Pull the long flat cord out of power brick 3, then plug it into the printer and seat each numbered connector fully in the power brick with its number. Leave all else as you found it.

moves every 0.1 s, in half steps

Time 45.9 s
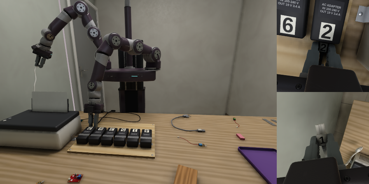C514 R326511487451587508586546521018e406418502 L437592417496596472401500512018e464475453

hold
hold
hold
hold
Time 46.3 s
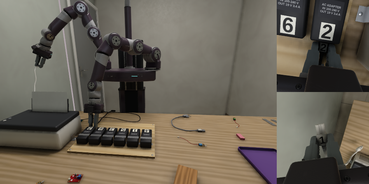C514 R326511487451587508586546521018e406418502 L437592417496596472401500512018e464475453

hold
hold
hold
hold
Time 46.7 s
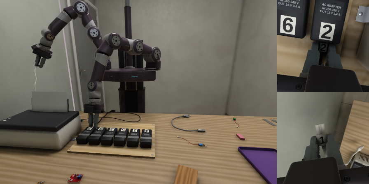C514 R326511487451587508586546521018e406418502 L437592417496596472401500512018e464475453

hold
hold
hold
hold
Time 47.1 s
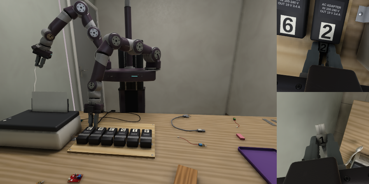C514 R326511487451587508586546521018e406418502 L437592417496596472401500512018e464475453

hold
hold
hold
hold
hold
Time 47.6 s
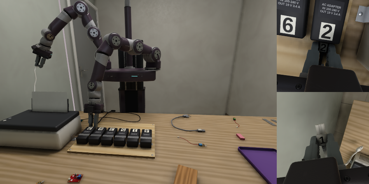C514 R326511487451587508586546521018e406418502 L437592417496596472401500512018e464475453

hold
hold
hold
L503498503500500500518
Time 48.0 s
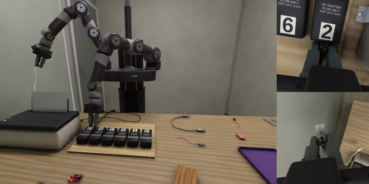C514 R326511487451587508586546521018e406418502 L437592417496596472401500512018e464475453

hold
hold
hold
hold
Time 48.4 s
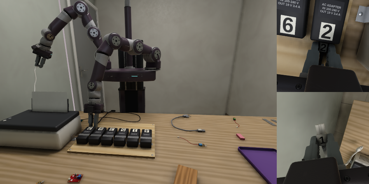C514 R326511487451587508586546521018e406418502 L437593417497596472401500512030e464475453

hold
R512496497502496500500 L501492506500500500504
R544490484507480496500 L503468514
R576484471511462494500 L505442523500500500510
